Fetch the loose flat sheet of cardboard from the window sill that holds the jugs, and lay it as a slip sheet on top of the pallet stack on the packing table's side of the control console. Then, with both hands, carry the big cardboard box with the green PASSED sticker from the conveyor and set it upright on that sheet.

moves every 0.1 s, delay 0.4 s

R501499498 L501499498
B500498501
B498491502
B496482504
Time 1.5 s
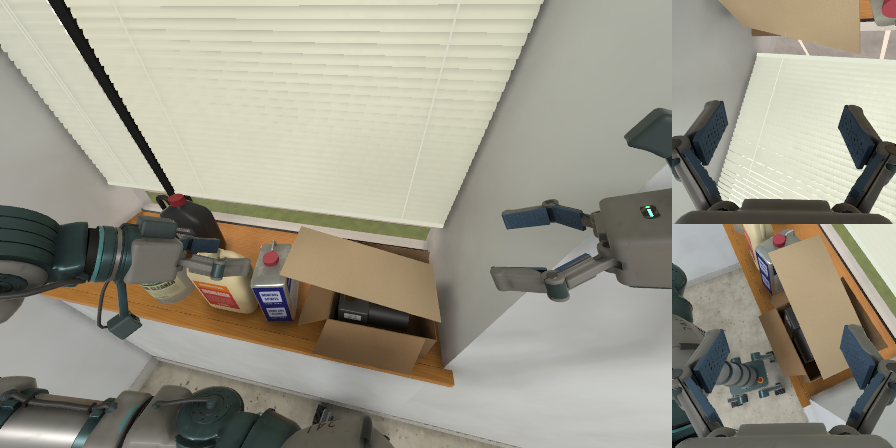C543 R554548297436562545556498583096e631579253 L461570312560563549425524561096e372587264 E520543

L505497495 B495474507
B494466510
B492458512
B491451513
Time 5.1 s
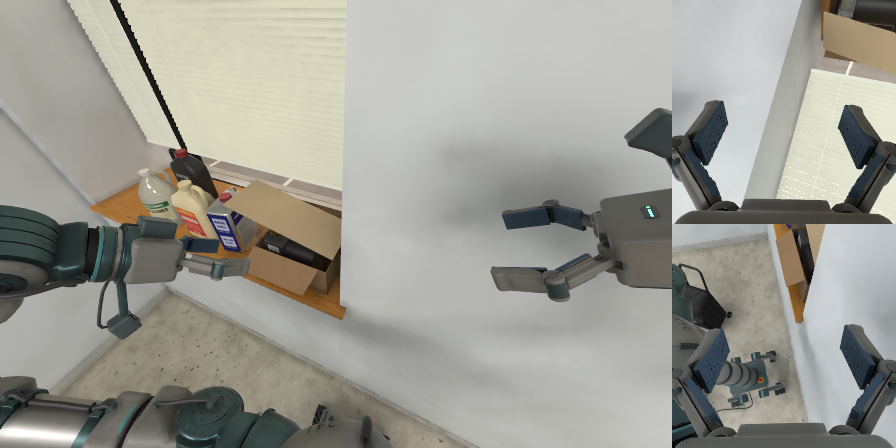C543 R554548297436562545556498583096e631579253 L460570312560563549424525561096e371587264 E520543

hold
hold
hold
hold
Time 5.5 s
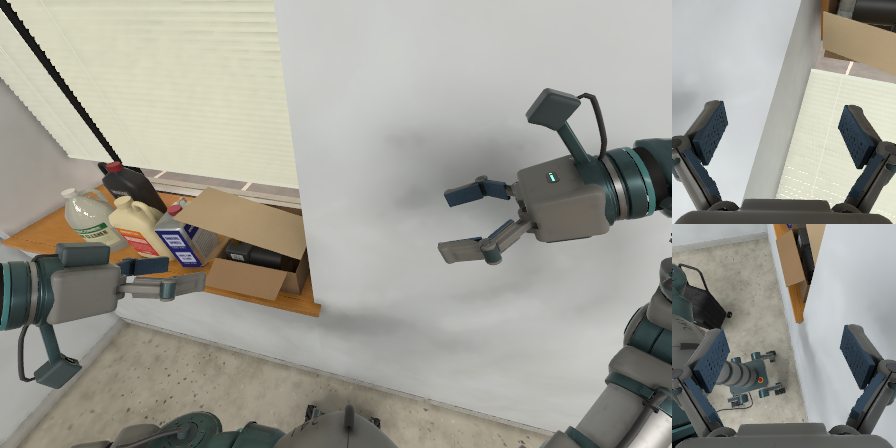C544 R537548307427562529535498594096e622578283 L443570300547563561412525541096e368587232 E506544

hold
hold
hold
hold
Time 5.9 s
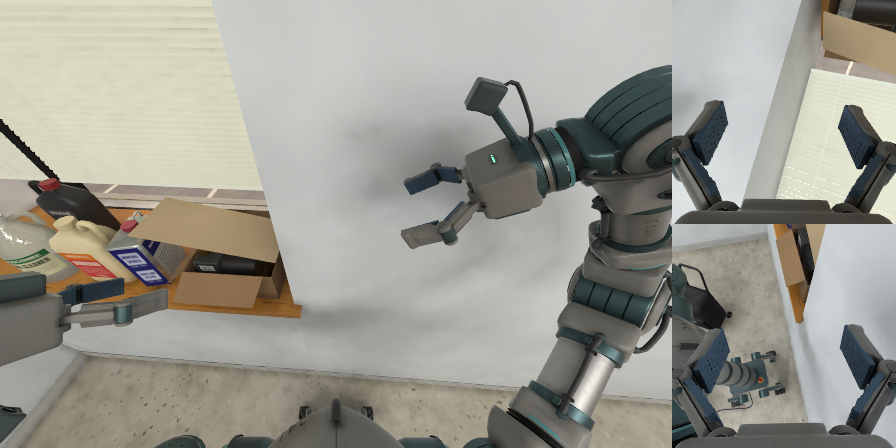C544 R528547310424562521525498597096e616578295 L435569293540563566408525532096e368587217 E500544

Le497502508
Le494505514
R502500499500500500471 L501499499500500500460e494505516
R503507500 L500501502500499499460e495506511
R506516502 L499503506500499498460e496506508
R510529504499501500500 L496506513500498496468e494511512
R514541506499502499500 L493510520500496493500
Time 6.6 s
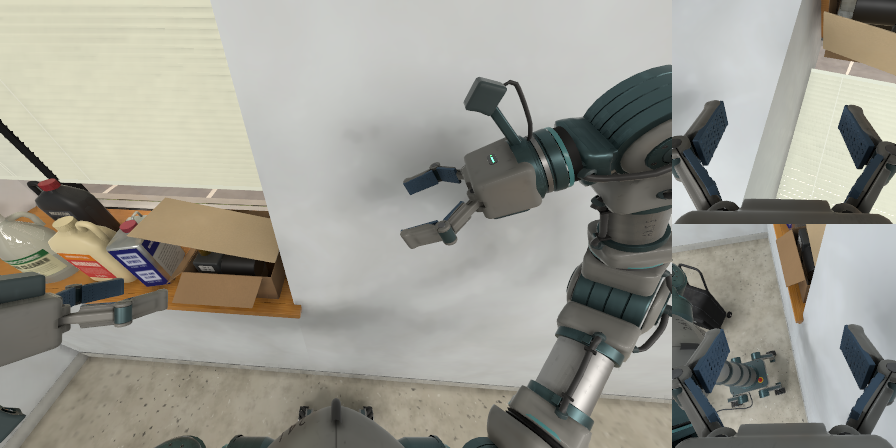C544 R528547310424562521524498597096e616578296 L435569293540563566408525531096e367588220 E500544

R516548508498502499500 L491514525500494491500
R516550509498501499500 L489516528501493491500
R516551508498501498500 L489518528501493491500
R515550507498502498500 L489519528501493490500
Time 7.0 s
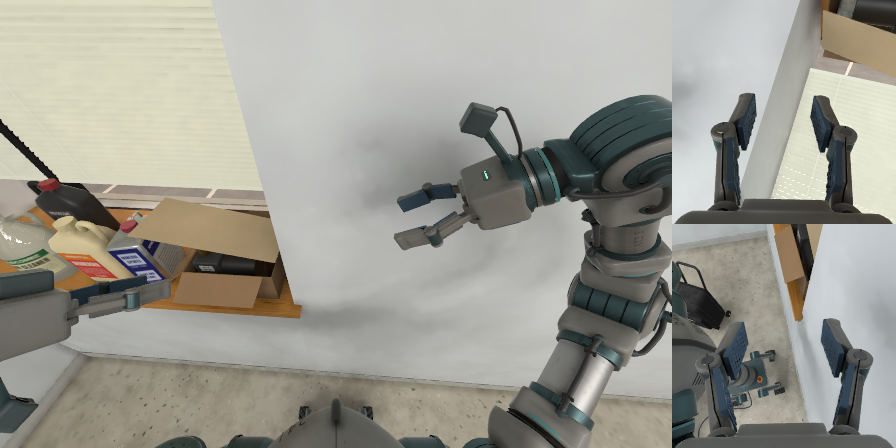C544 R530555312424562521525498597067e620584295 L434571297541562567409528530048e365591225 E500544

R515550506498502499500 L489519527501493490500e506559564
R516551506498502499500 L489520526501492489500e510549534
R516550503499502499500 L488520521501492490500
R516550502499502499500e517516466 L488519518502492490500
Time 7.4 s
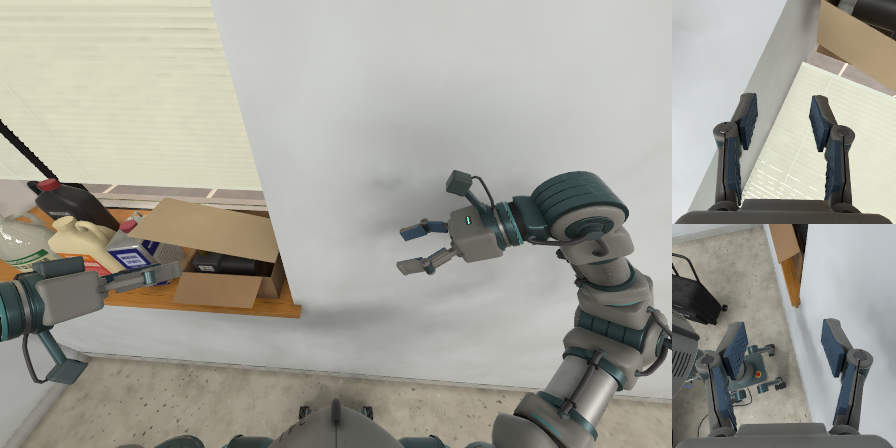C544 R537578316426564521527500596067e631599289 L429579309543556571411541522048e360608243 E500544

R516551502498503499500 L488520519502492490500
R516551503498503498500 L488521520502492490500
R516551503498503498500 L488522519502492491500
R516551502498503499500 L488522518502492491500
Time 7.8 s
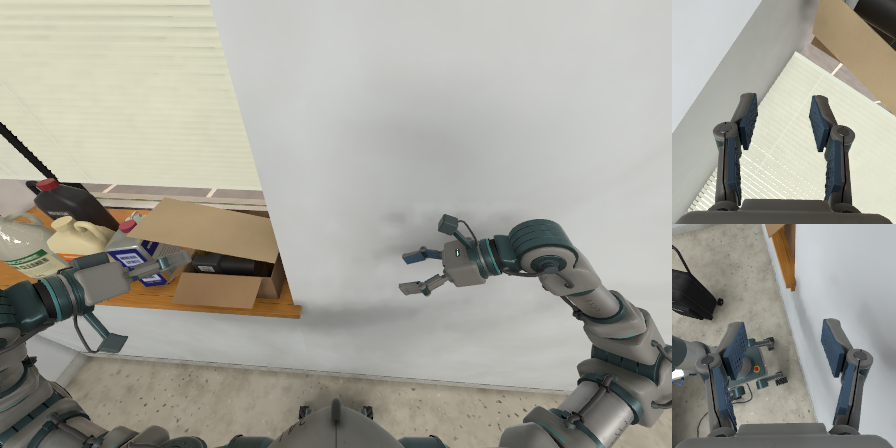C544 R543601318427565522530502595067e640611276 L424588320544547576418555514048e365632264 E500544

R516551499499503499500 L488522516502492490500
R516551498499503499500 L489521515502492490500
R516550498499503499500 L489522514502491490500
R516551497499503499500 L489523514502491490500
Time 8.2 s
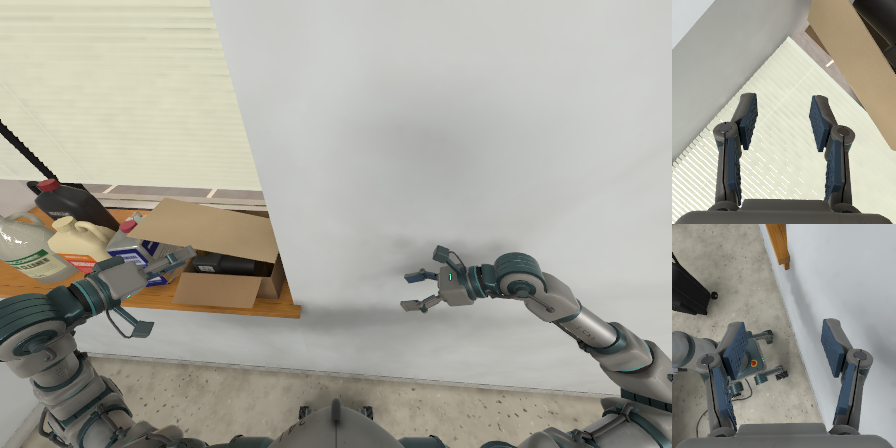C544 R549624320429567522534505594067e645616260 L418598329542537583427568507048e373652269 E500544

R516551495499504498500 L490522513502492490500
R516551494500504498500 L491522513502492490500
R515550492500504498500 L492522512502492490500
R515550491500504498500 L493522511502492490500
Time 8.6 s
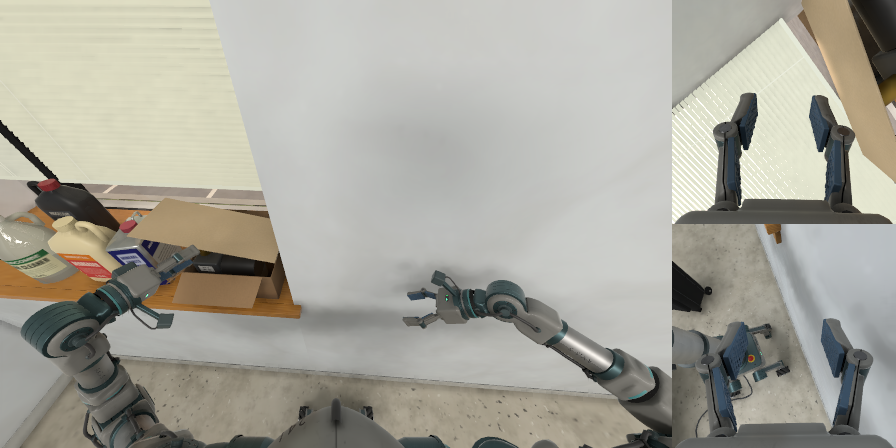C544 R556647320430568524538506592067e648616248 L413608337537529588438578501048e383668268 E500544

R516550490501504498500 L493522510502491491500
R516550489501505498500 L495522510502491491500
R515550488500505498500 L497521509502491491500
R515550488501505498500 L498521509502490491500
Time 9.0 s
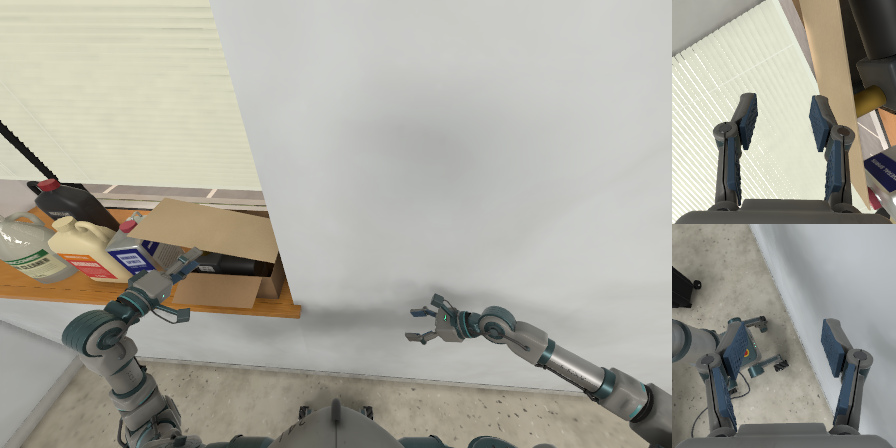C544 R562670318433569527543507590067e648615242 L409619343530521593451587497048e394681264 E500544

R515549487501505498500 L498520510503490492500
R515548486501504498500 L499518510503491493500
R514545487501504497500 L500514508502492494500
R513539488501504497500 L500511505501494495500
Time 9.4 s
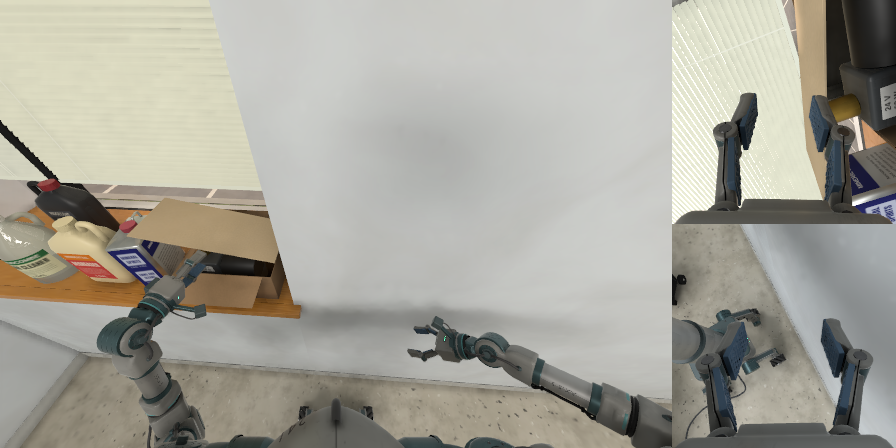C544 R569693313436570532549505587067e648616242 L407629348520514597464593494048e408691260 E500544

R509525491500503498500 L499506502
R505511495500502499500 L499502500500499499500
hold
R500499499
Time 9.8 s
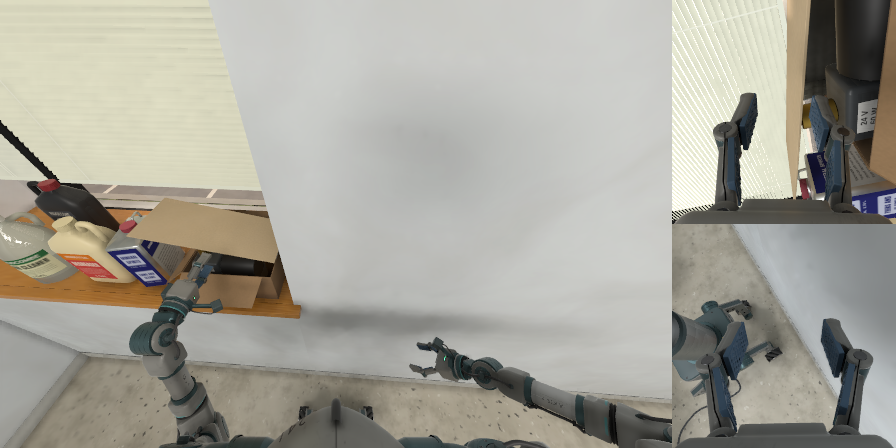C544 R574715308440571537554502584067e647623244 L407637352508509599476597493048e422697258 E500544

hold
hold
hold
hold
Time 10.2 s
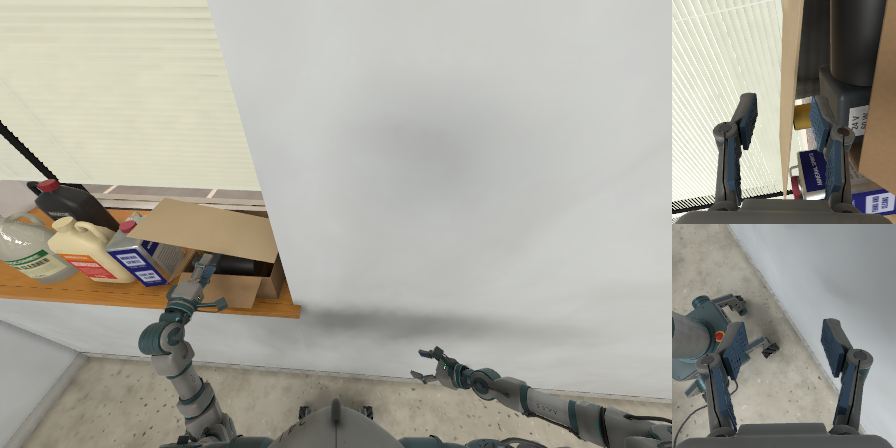C544 R577722306442572539557501582067e647625245 L407639353506509599478597493048e425698257 E500544

R499497499 L498498498
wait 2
R498498498
hold
R499498499
L499500502
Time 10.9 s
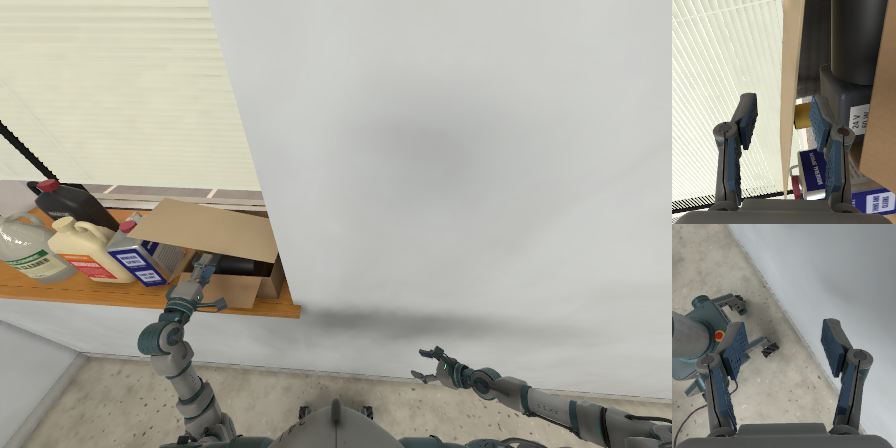C544 R577722306442572539557501582067e647625245 L407639353506509599478597493048e424698257 E500544

L498501508
L498504517
L498506526
L498506530501499500500
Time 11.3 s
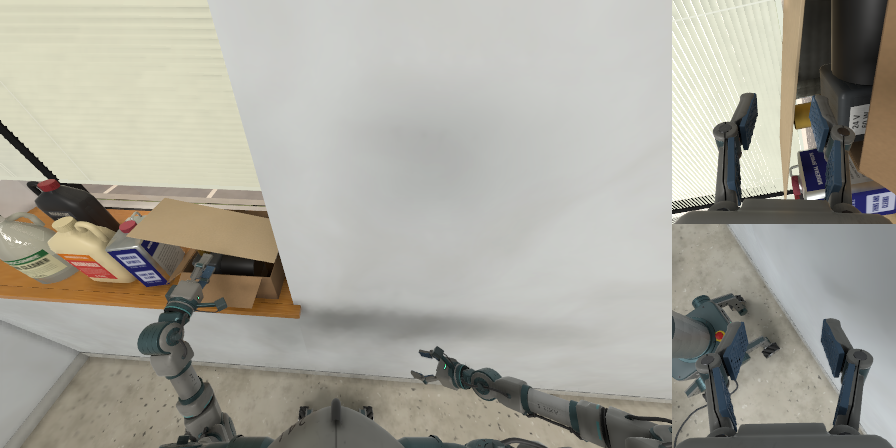C544 R577722306442572539557501582067e647625245 L407639353506509599478597493048e424698257 E500544

L499504528
L499502523
L499500519
L499500513
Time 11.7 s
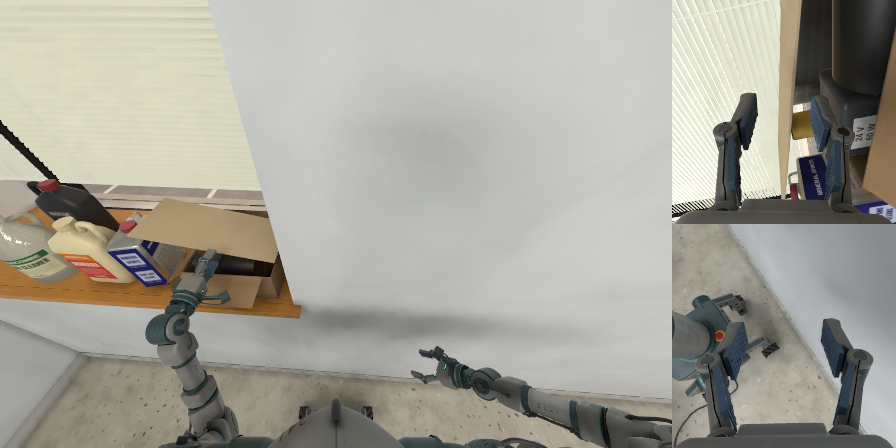C544 R577722306442572539557501582067e647625245 L406641361506509599478597493048e425697262 E500544

L499500506
L499499502
hold
hold
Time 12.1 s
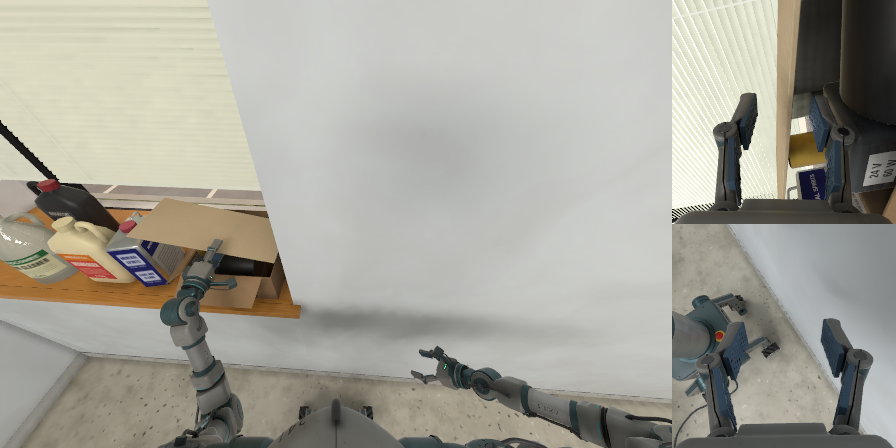C544 R577722306442572539557501582067e647625245 L406643372505508600478597493048e427695269 E500544

hold
L498499498500500500460
L498499498500500500460
L499499499500500500460
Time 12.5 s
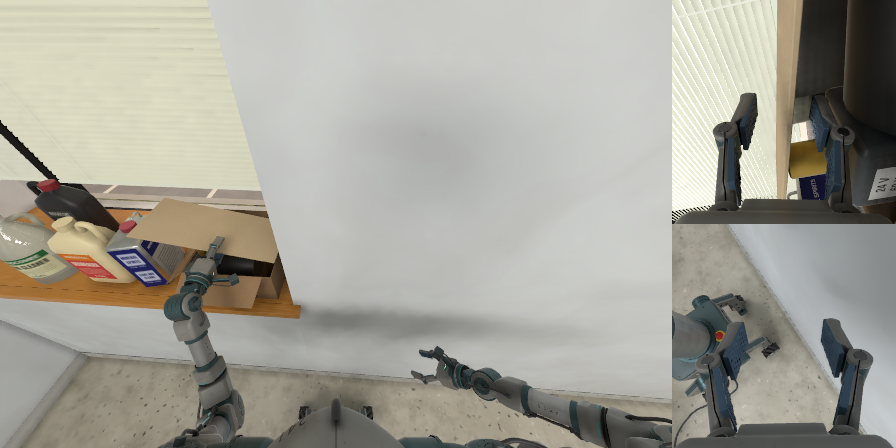C544 R577722306442572539557501582067e647625245 L407643375505508600478597493048e427695270 E500544

L499498499500500500469
hold
hold
hold
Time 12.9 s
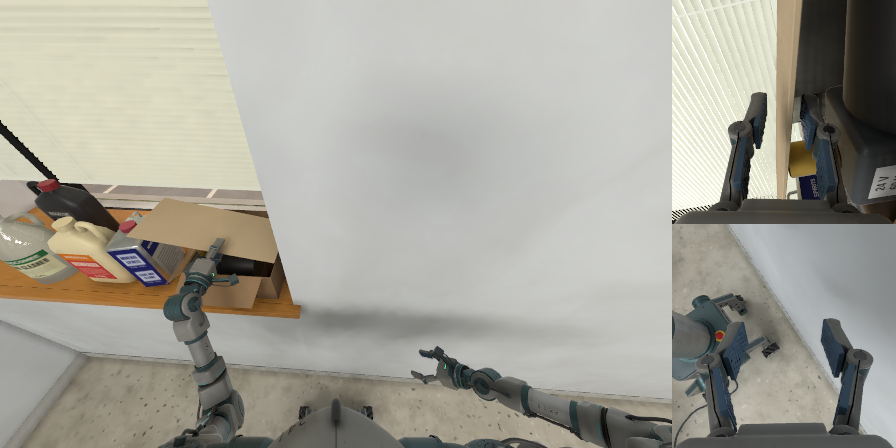C544 R577722306442572539557501582067e647625245 L407643374505508600478597493021e427695270 E500544

hold
L498496497
L498489495
L498477493
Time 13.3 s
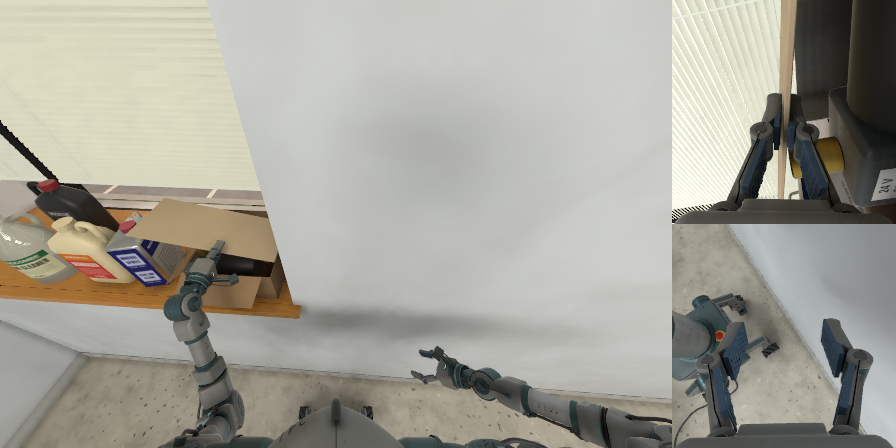C544 R577722306442572539557501582067e647625245 L407642375505507600478597495003e427695270 E500544

L497468490499501500500
L493464485498503501500
L487463480497505502500
L481463473494507503500
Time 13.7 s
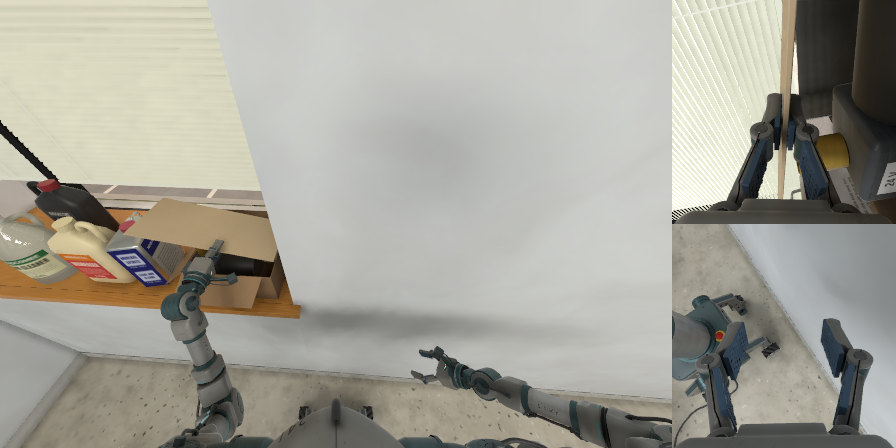C544 R577722306442572539557501582067e647625245 L407639373505508600478597493003e426694271 E500544

L477463468492508503500
L477464464490507504500
L480466462488504504500
L485469458487500505500e443455488
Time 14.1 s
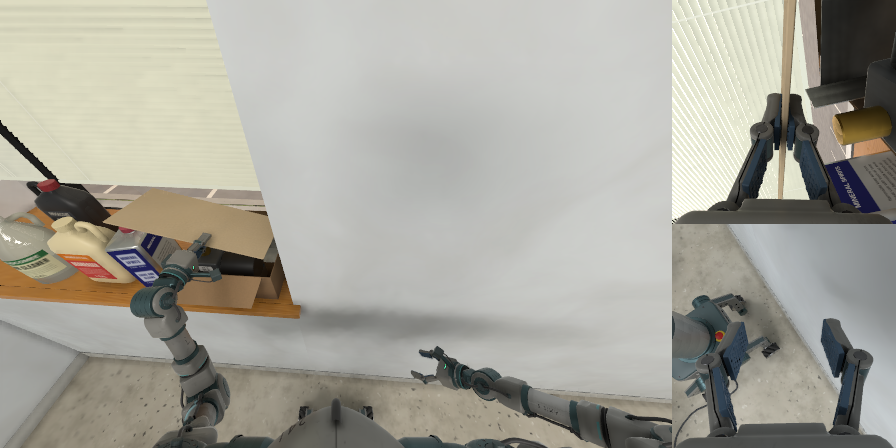C544 R577722306442572539557501582067e646625245 L403624367510513599476596490003e416688278 E500544

L490473455486498505500e437451468
L497480452486495504500e443450457
L504488453486492503500e454451454
L509499460485491502500e465456457
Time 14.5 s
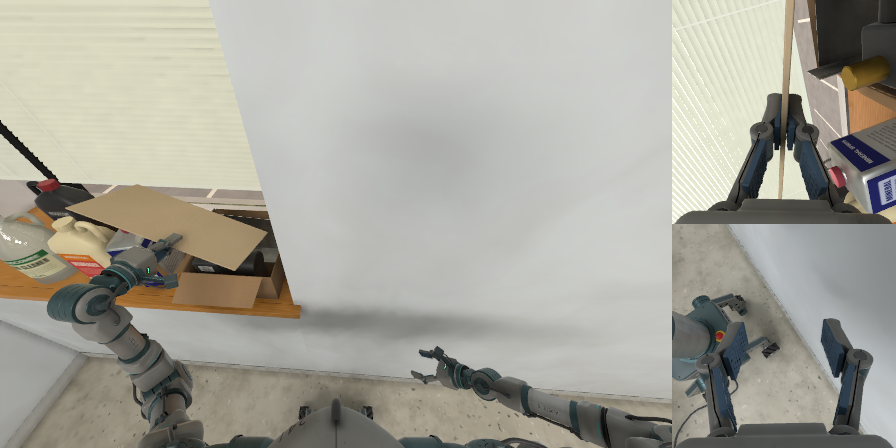C544 R577722305442572539557501582067e647625245 L395609351516530594469592476003e395672282 E500544

L512507467485491500500e476462466
L513514475484492497500e484469475
L512518480484493495500e489474479
L512521484484494493500e491478480
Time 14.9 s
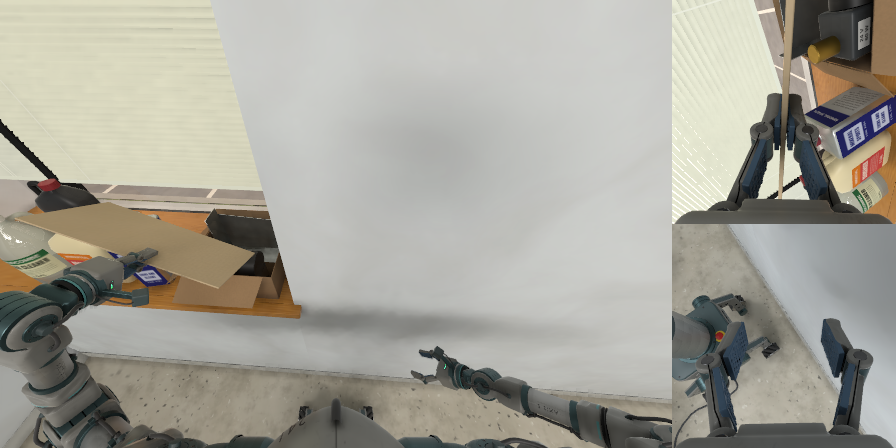C544 R577722306443572539557501582067e648625245 L394603332504550587467583454003e371651266 E500544

L511523486484494493500e493481483
L511525488484495493500e496486490
L512527491484497492500
L514529493485498491500
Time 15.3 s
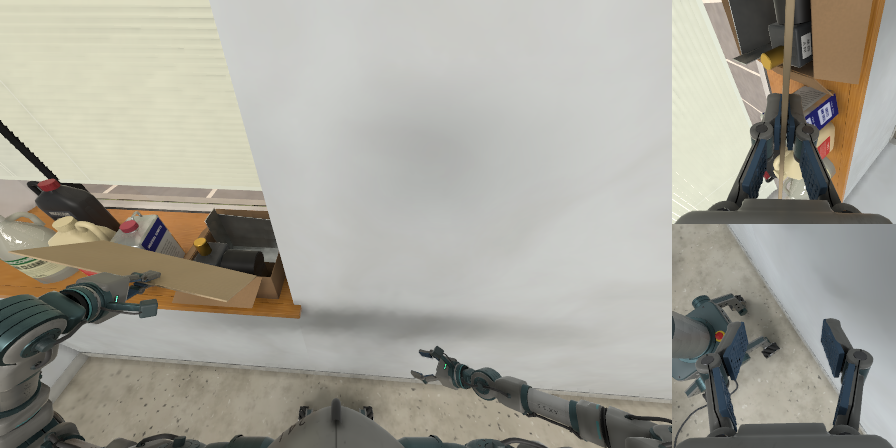C544 R577722306442572539557501582067e647625245 L399610321497568573478571433003e363637254 E500544

L515532494486498489500e500504494
L518538496488500487500e502514492
L520541498490501486500
L523543499492501485500
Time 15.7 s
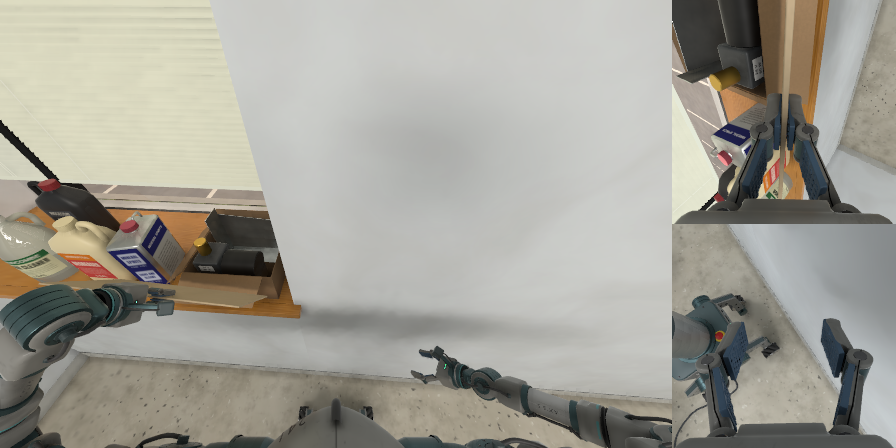C544 R577722306443572539557501582067e647625245 L404622317502584554490554416003e361631249 E500544

L525544500493502485500
L528543501494502486500
L530542502495501487500
L532541501496501487500
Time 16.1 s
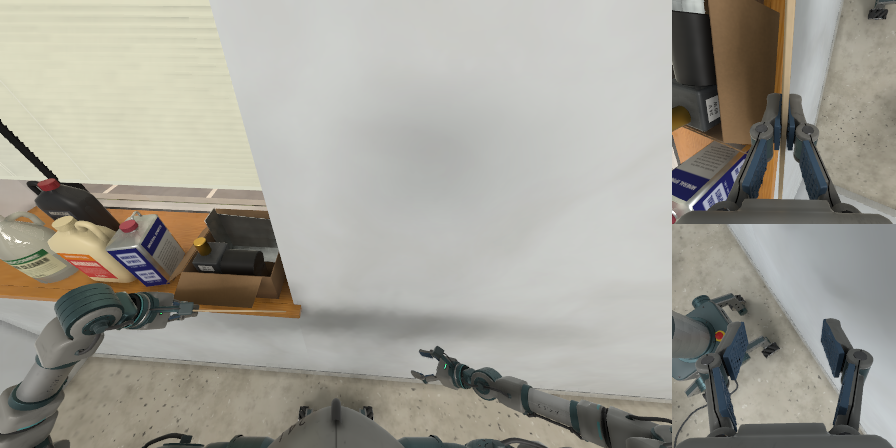C544 R577721306443572539557501582067e647625245 L412639316519590538500539408003e362637247 E500544

L534539500496501487500
L535538498496501488500
L537536497496500489500
L539534494495499490500
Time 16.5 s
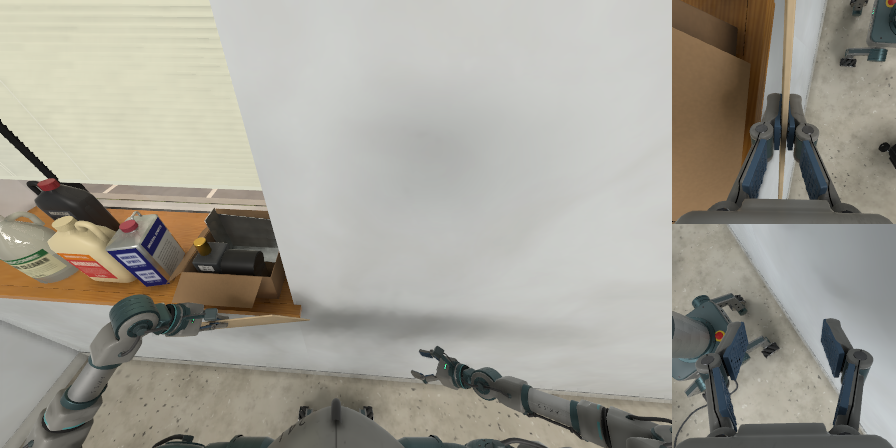C544 R577721306443572539557501582067e647625245 L425659317539587529505530405003e367651244 E500544

L541532492495499491500
L542530491495500491500
L543528489494499491500e526529496
L543527487494499491500
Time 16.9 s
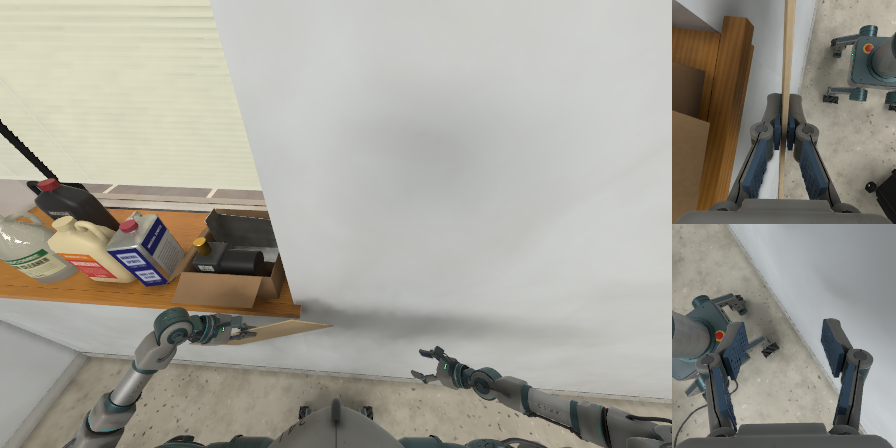C544 R577721306443572539557501582067e647625245 L441676316554581523509521403003e374663242 E500544

L543526487495499492500
L541523487495499492500
L535519488496499493500
L522512492497499496500
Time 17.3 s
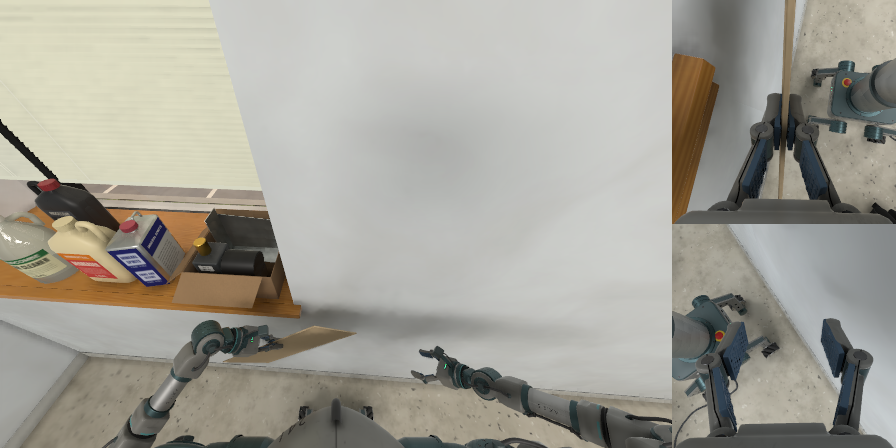C544 R577722306443572539557501582067e647625245 L460690312565574516513510401003e383675240 E500544

L510505496499499498500
L503501498
hold
L498499499
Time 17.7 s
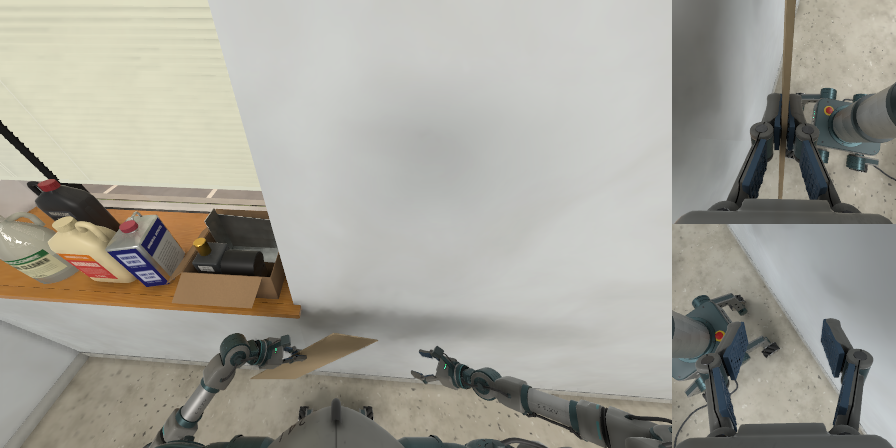C544 R577722306442572539557501582067e647625245 L477700306573568512515502401003e394685237 E500544

hold
B500499500
B500497499
B501493498
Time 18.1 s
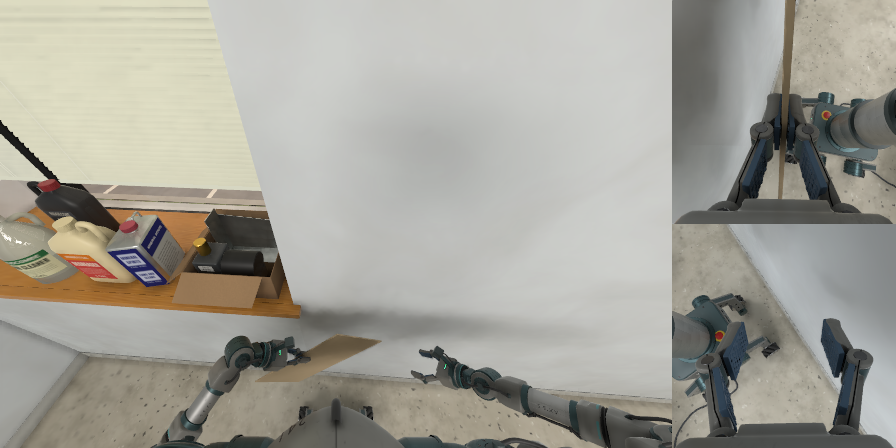C544 R577722306442572539557501582067e647625245 L479701306573567512516501401003e396687236 E500544

B501488496
B501483495
B502479494
B503474492
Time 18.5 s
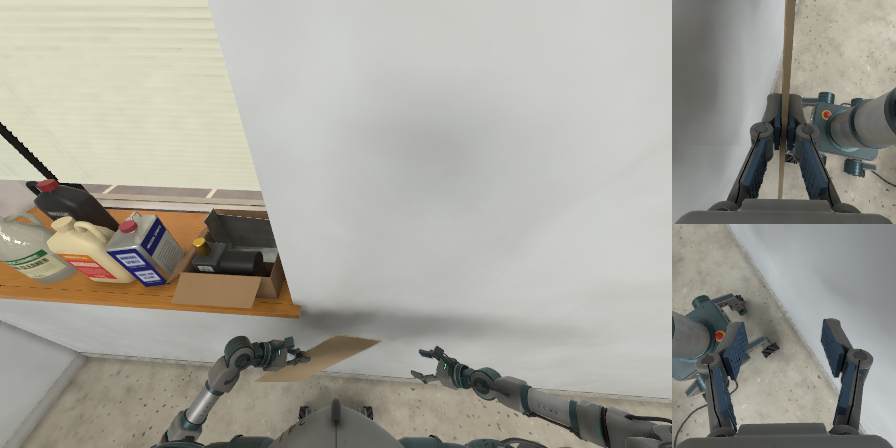C544 R577722306443572539557501582067e647625245 L479701306573567512516501401003e397687236 E500544

B503470490
B503465489
B503461487
B503457486
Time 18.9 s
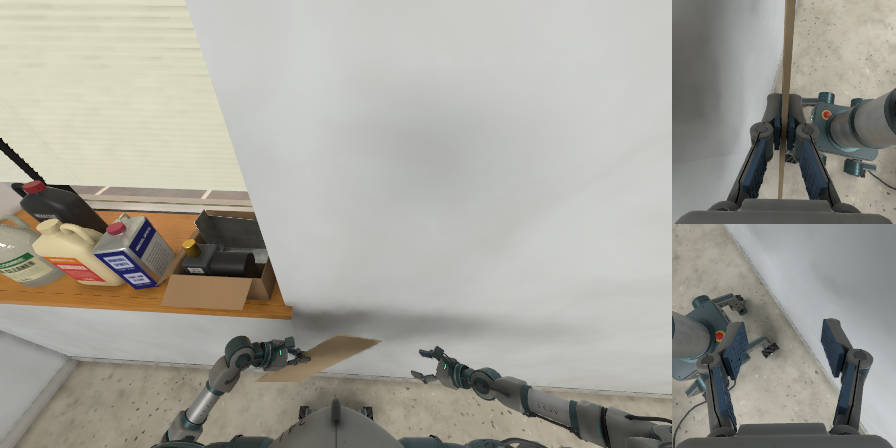C544 R578721306443572539557501582067e648625246 L480701306573567512516501401003e397687236 E500544

B504454485
B504450484
B504446483
B504443481
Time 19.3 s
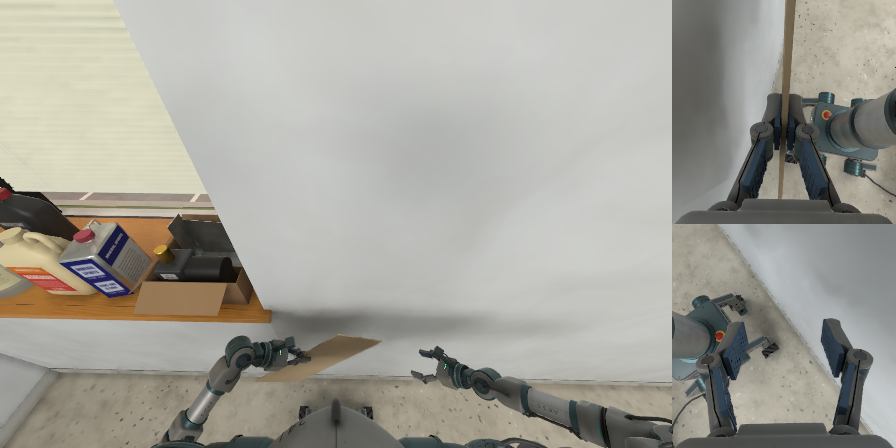C544 R578722306443572539557501582067e646625246 L480701306573567512516501401003e396687235 E500544

B505440480
B505437480
B505435479
B505433478
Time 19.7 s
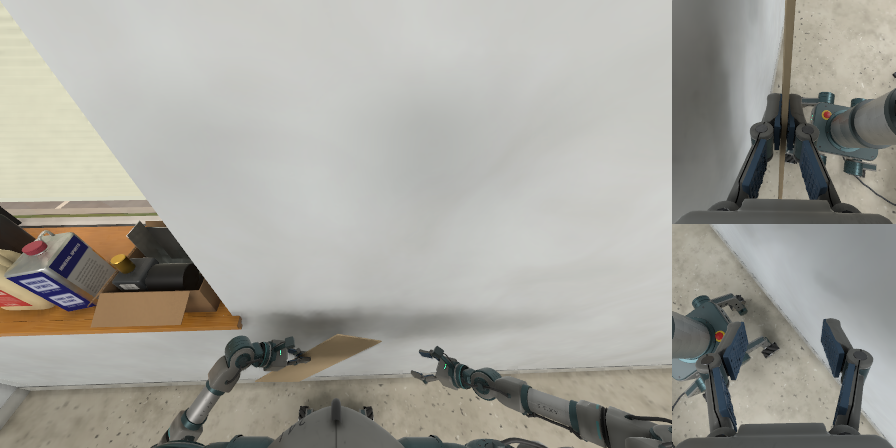C544 R578722306443572539557501582067e645625246 L480701306573567512516501401003e395687235 E500544

B505431478
B505429478
B505428477
B506427476
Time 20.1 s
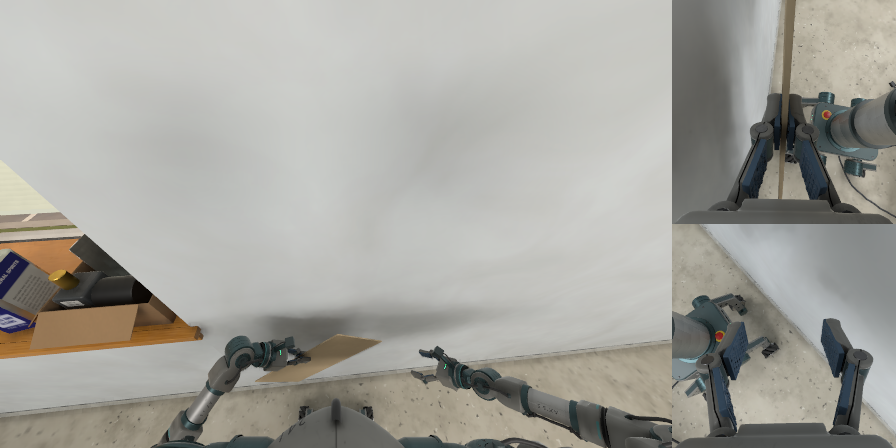C544 R577722306443572539557501582067e644625246 L480701306573567512516501401003e394687234 E500544

B506426476
B505426476
B505426476
B506426476
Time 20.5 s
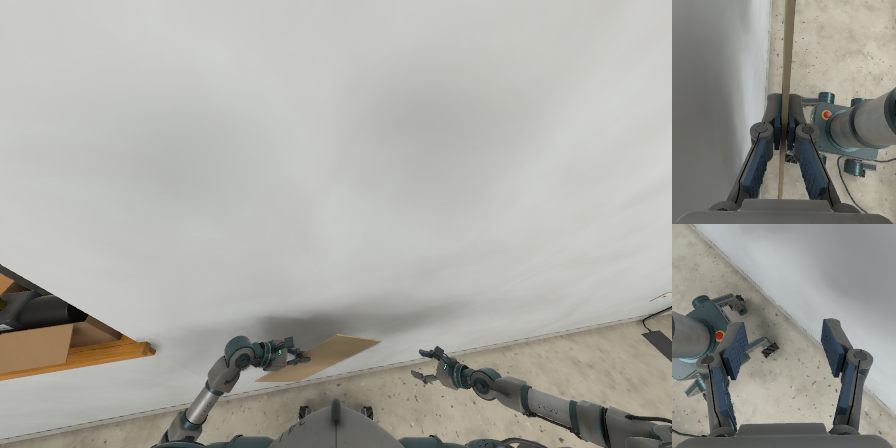C544 R577722306443572539557501582067e644625246 L479701306573567512516501401003e393687234 E500544

B505427477
B505428477
B505429477
B505431478
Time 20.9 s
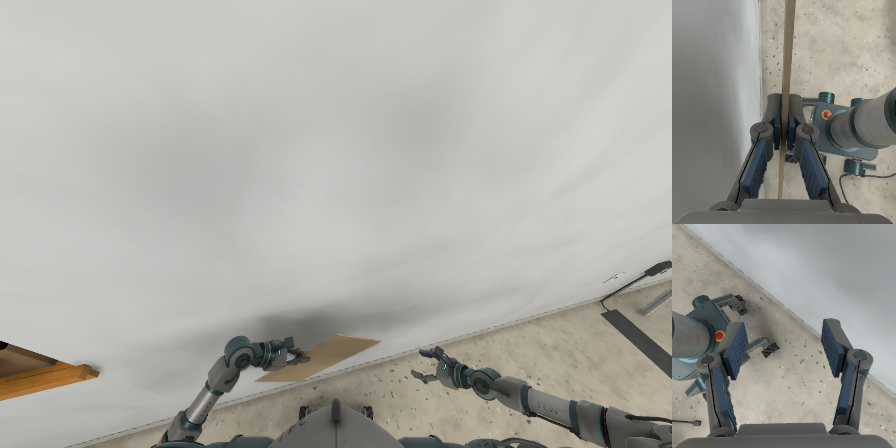C544 R577722306443572539557501582067e643625246 L479701306573567512516501401003e393687234 E500544

B505433479
B505435479
B505437479
B505440480
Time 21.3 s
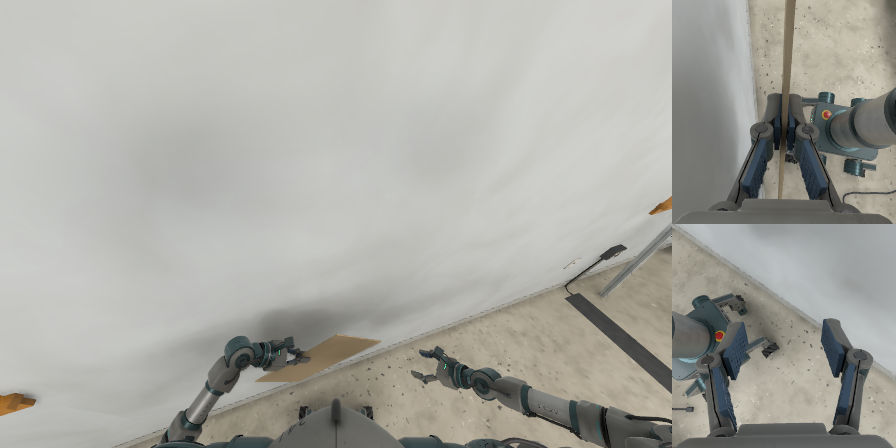C544 R577722306442572539557501582067e643625246 L479701306573567512516501401003e392687234 E500544

B505443482
B504447483
B504450484
B504453485
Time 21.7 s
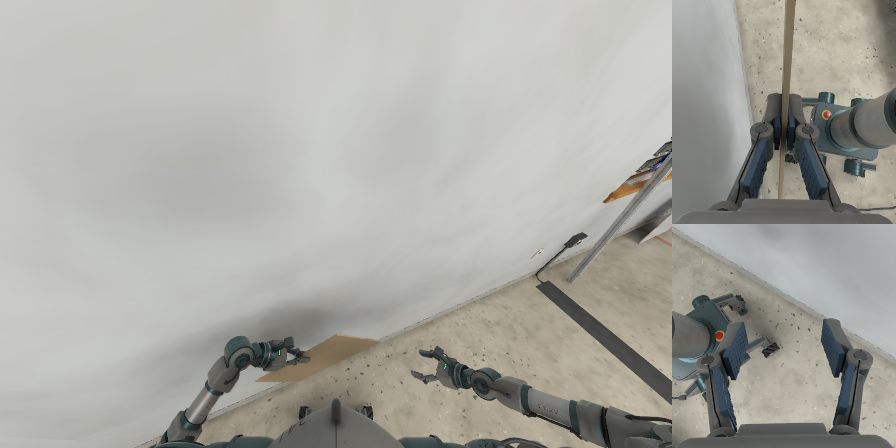C544 R576722306442572539557501582067e643625246 L478701306573567512516501401003e392687234 E500544

B503457486
B503462488
B503466489
B503470490
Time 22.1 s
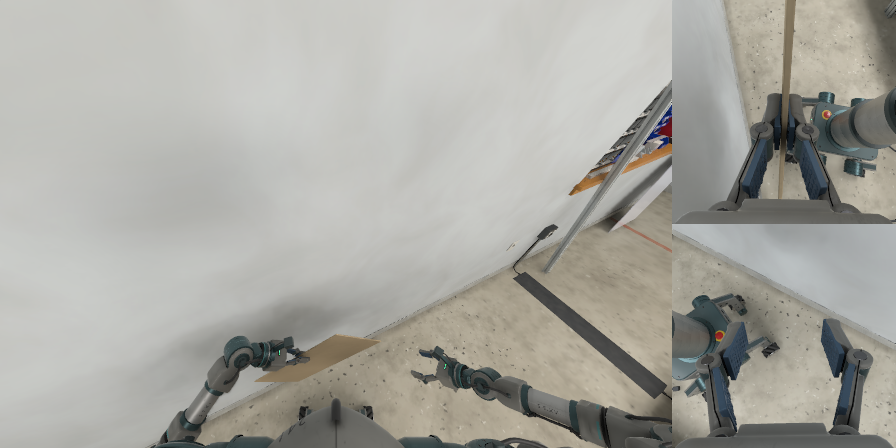C544 R576722306442572539557501582067e643625246 L478701306573567512516501401003e392686235 E500544

B502474492
B502479493
B501484494
B501488496
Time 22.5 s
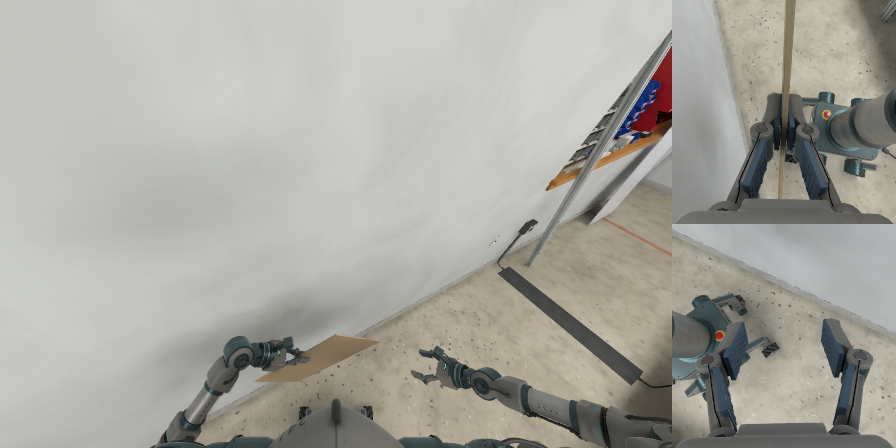C544 R576722306442572539557501582067e643625245 L477701306573567512516501401003e393686235 E500544

B501493498
B501497499
B504497494
R495498499 B509494486
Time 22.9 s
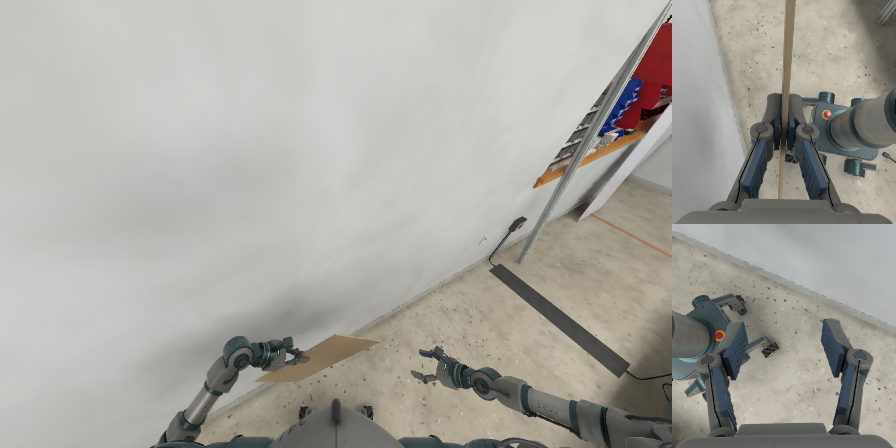C544 R576722306442572539557501582067e644625245 L477701306573567512516501401003e393686235 E500544

B515489477
B521483468
B526478459
B531475451
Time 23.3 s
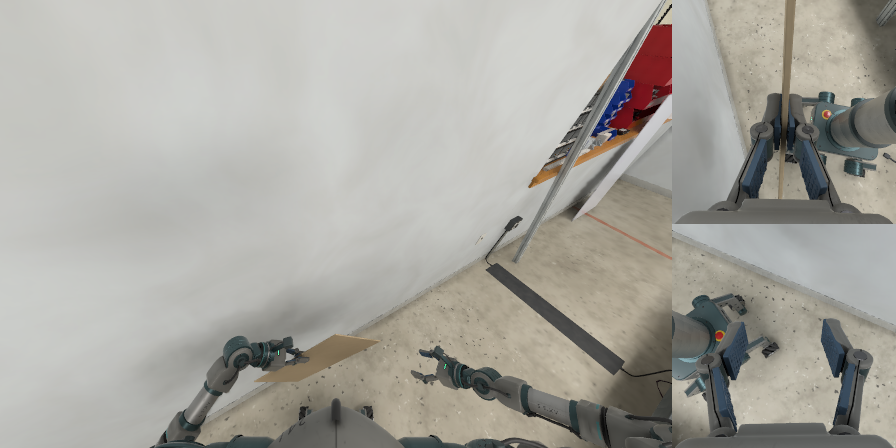C544 R577722306443572539557501582067e646625246 L478701306573567513516501401003e396686235 E500544

B535472445
B539468438
B542465432
B545463428
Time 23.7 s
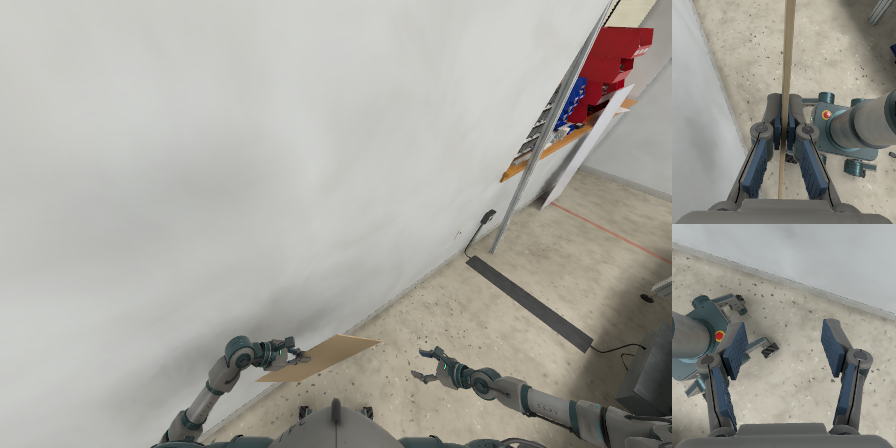C544 R578721306443572539557501582067e648625246 L480701306573567512516501401003e398687233 E500544

B547461425
B549459422
L502498498500500500500 B550458419
B550458419
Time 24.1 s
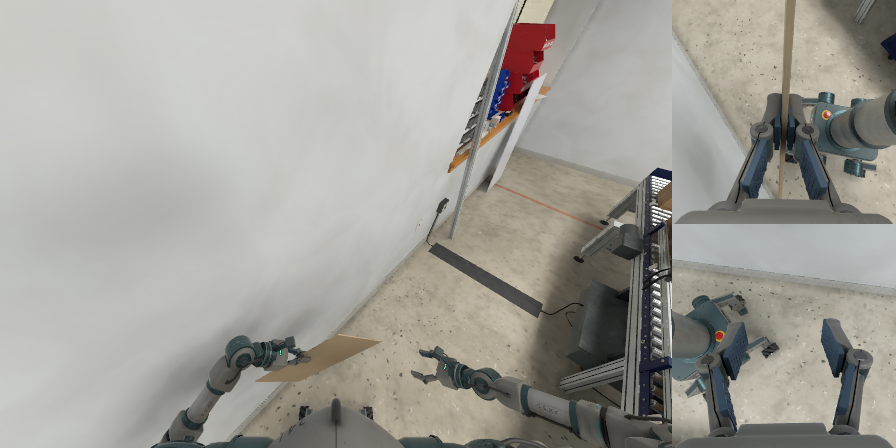C544 R578722306443572539557501582067e647625247 L480701306573567512516501401003e397687231 E500544

B550458420
B549458421
B547459423
B545462427
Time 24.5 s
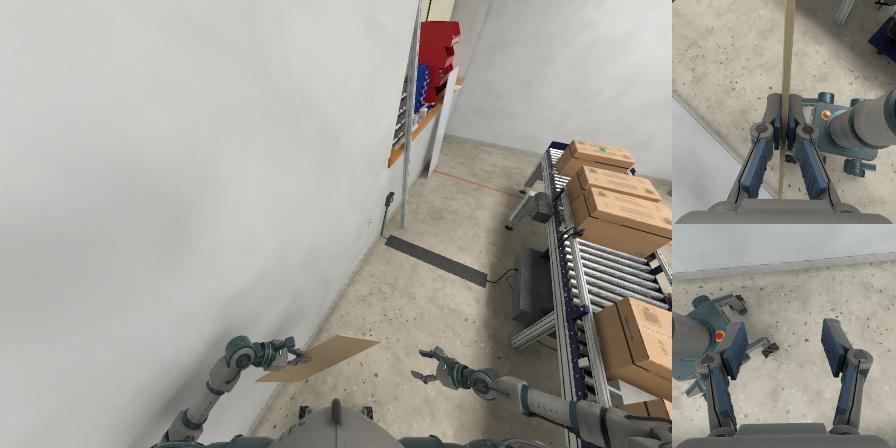C544 R578722306443572539557501582067e646625246 L480701306573567512515501401003e396687229 E500544

B543465432
B540467437
B536471443
B531475450
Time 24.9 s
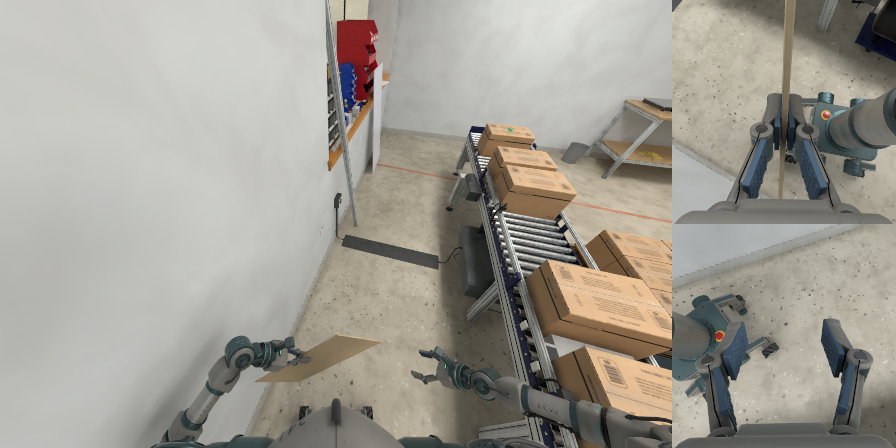C544 R577722305443572539557501582067e645625246 L479701305573567512515501401003e396687229 E500544

B526479457
B522483466
B516487475
B510492483
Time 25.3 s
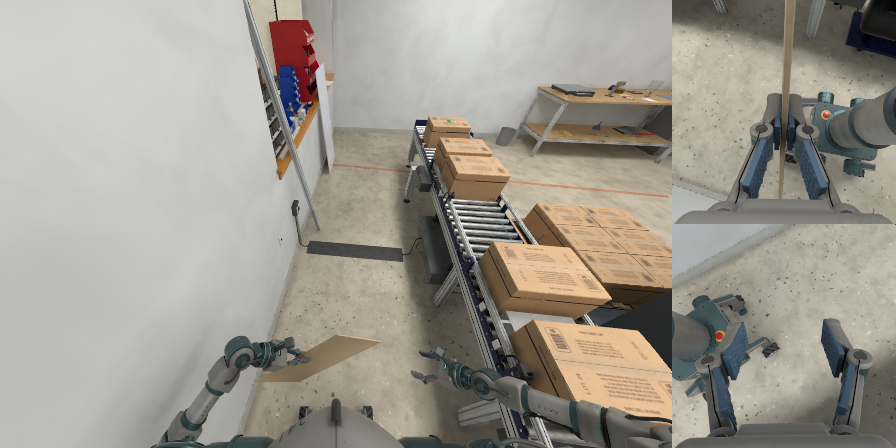C544 R576722305442572539557501582067e644625245 L478701305573567512515501401003e394687231 E500544

B505496492
hold
hold
hold
